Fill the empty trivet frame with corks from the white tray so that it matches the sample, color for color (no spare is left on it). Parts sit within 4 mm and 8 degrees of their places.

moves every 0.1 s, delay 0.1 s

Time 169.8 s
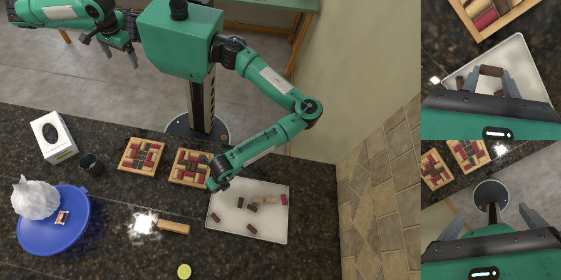C560 R419657425500600499411500545110e336627456 L509747335500600500581500559044e588677382

L451486517500489501500
L450489518500489501500
L451493518501489500500
L451495518501489500500
L450497518500489501500e459499481
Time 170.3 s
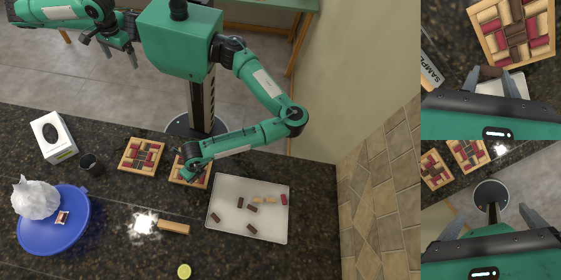C560 R419657425500600499411500545110e336627456 L484740343500600500567500574044e572675371

L450498518500489501500e457499483
L450498518500489500500e455500485
L451499518500488500500e454502487
L451500518500488501500e453502490
L451501518500489501500e452503492
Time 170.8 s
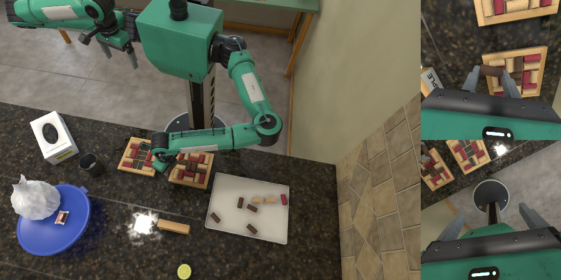C560 R419657425500600499411500545110e336627456 L456739352501600500549500587044e548674362

L451502518500489501500e451502494
L451504518500489501500
L452506517500489501500
L455509516500490500500
L460511514500492500500
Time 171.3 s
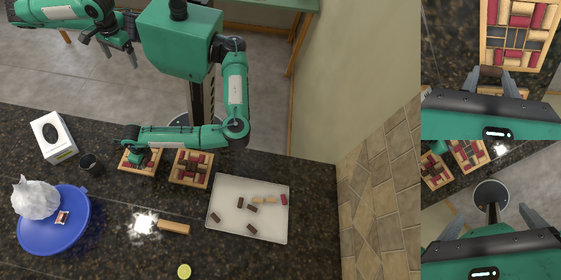C560 R419657425500600499411500545110e336627456 L429742362500600500530499596044e521676360

L471515511499495501500
L483517507
L493514503
L499510501e497504501
L501505501
